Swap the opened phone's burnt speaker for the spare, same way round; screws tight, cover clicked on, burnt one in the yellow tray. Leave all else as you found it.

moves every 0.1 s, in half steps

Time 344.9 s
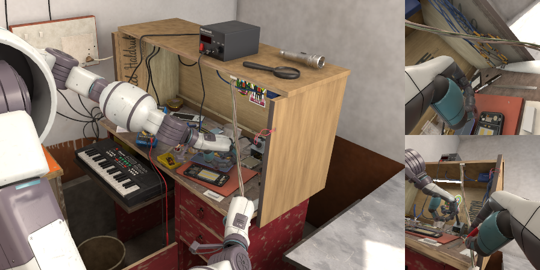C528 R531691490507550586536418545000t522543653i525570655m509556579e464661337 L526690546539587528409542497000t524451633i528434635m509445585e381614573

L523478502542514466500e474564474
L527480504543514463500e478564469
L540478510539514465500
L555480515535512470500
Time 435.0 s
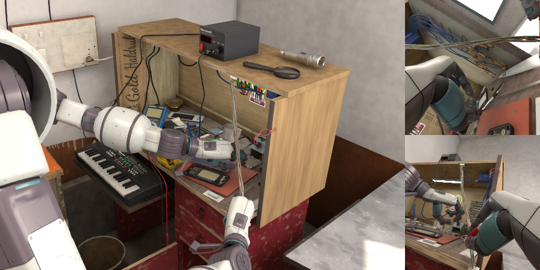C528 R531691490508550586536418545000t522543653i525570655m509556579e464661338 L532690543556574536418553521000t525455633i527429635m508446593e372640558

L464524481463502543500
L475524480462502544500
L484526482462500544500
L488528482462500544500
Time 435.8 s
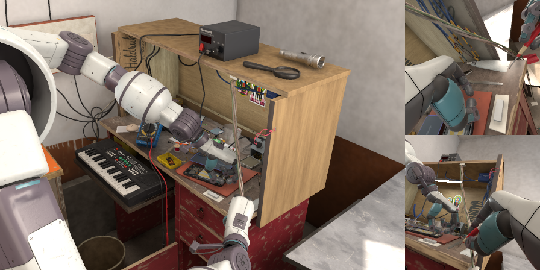C528 R531691490508550586536418545000t522543653i525570655m509556579e464661338 L524703536510599494401510507000t525455633i527429635m508446593e394601574

L507516507481500522500e564440489
L505508504488500515500
hold
L501498497
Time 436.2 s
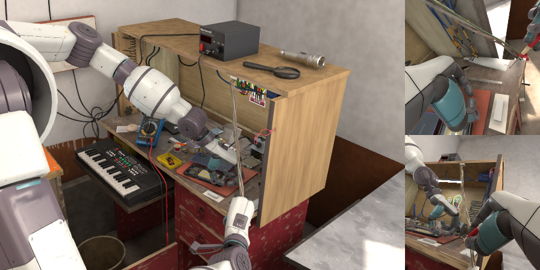C528 R531691490508550586536418545000t522543653i525570655m509556579e464661337 L524705536501599487400502506000t525455633i527429635m508446593e403593572

hold
hold
hold
L501502494
L501502487
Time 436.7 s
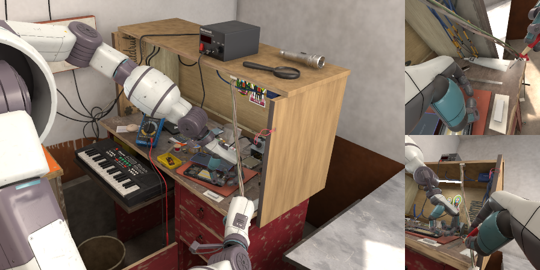C528 R531691490508550586536418545000t522543653i525570655m509556579e464661337 L524705536501599487400502506000t525455633i527429635m508446593e403593572

L501502483
Rt503509498 L502500484
L501502490
L499504496
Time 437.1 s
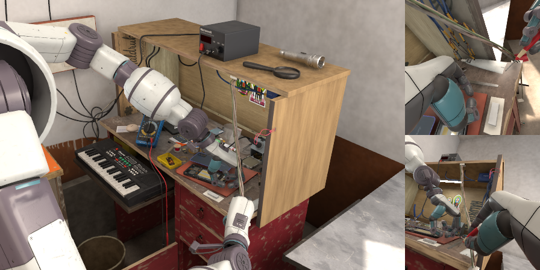C528 R531691490508550586536418545000t523543653i525570655m509556579e464661337 L525705533501599487400502506000t525455633i527429635m508446593e403594571

L499506498
L500502500
hold
hold
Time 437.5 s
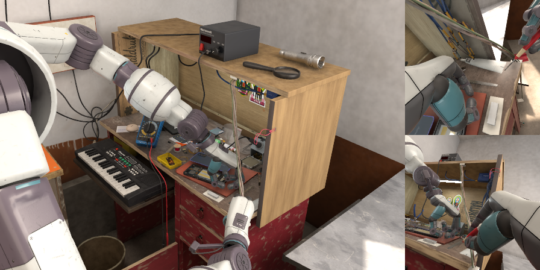C528 R531691490508550586536418545000t523543653i525570655m509556579e464661337 L524706533501599487400502506000t525455633i527429635m508446593e403595571

L500502500
L500504500
L500506500
L500506500
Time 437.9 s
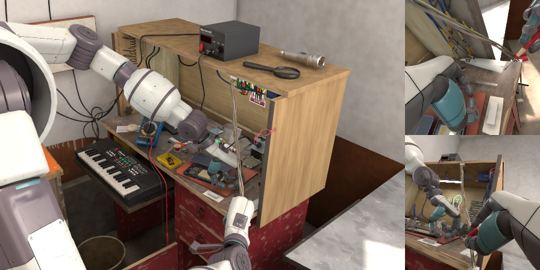C528 R531691490508550586536418545000t523543653i525570655m509556579e464661337 L524706533501599487400502506000t525455633i527429635m508446593e403595571

L500506500
hold
L501502502
L501502502
